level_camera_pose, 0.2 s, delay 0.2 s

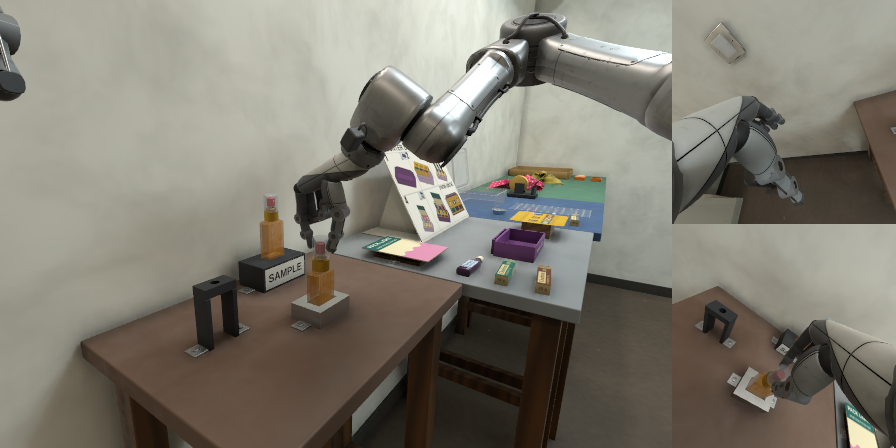R -25 166 563, -1 100 1, -81 -1 59, 12, tips 15 29 134, 17 67 135, 7 49 68, -11 46 60. L -209 -27 196, 0 100 0, 98 0 -20, 104, tips 9 10 133, 25 -112 135, 6 -113 135, -11 -113 131. Camera 292, 0 24 97, 100 -1 0
R494541391499600501419499559012t500500500i500500500m500500500r500500500 L448493299500600500598500480104t500500500i500500500m500500500r500500500

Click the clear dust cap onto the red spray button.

R494543391499600501419499559000t502517495i503483494
